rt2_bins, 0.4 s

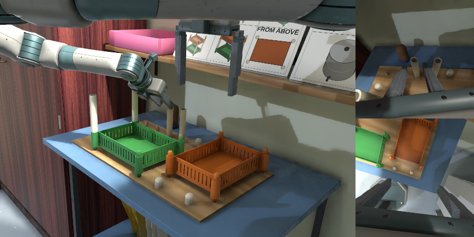R 483 -343 1094, 5 0 -100, -5 -100 0, 128. L 788 -20 909, 76 0 -64, 0 -100 0, 42. Base. Camera -186 -693 1275, 80 50 -34, 55 -84 4

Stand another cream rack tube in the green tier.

0 128 128 128 128 128 128 0 136 128 120 128 128 128 172 128 128 128
